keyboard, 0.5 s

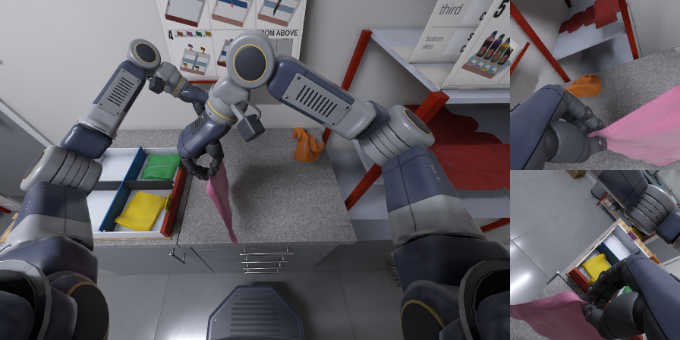R -99 326 249, 5 100 1, -97 6 -25, 0, tips 17 43 122, 23 56 125, 6 53 124, -10 43 56, -22 41 51. L -123 379 456, 15 97 -20, -96 9 -28, 0, tips 15 -41 125, 23 -52 126, 5 -49 126, -10 -43 56, -22 -42 51. Base. Head 0 52. Camera 637, 0 79 61, 100 0 0

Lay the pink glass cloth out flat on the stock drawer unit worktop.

R> a35 f34 s9 i1 e5 l2 L> a17 r10 w2 i11 e6 j2
